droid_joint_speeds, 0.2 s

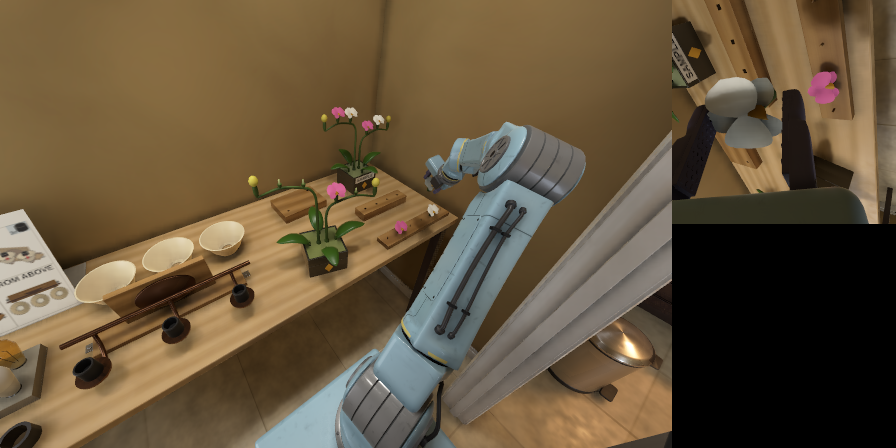R joints 82 38 31 87 -16 38 -148, 403 -545 219, 44 -25 -86, -88 8 -47, 48. Torso joints 480. Camera 9 136 696, 61 -43 -66, -58 -82 0

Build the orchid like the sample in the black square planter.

[0.06, -0.49, 0.01, 0.07, 0.12, 0.38, -0.05, 0.47, -0.003]
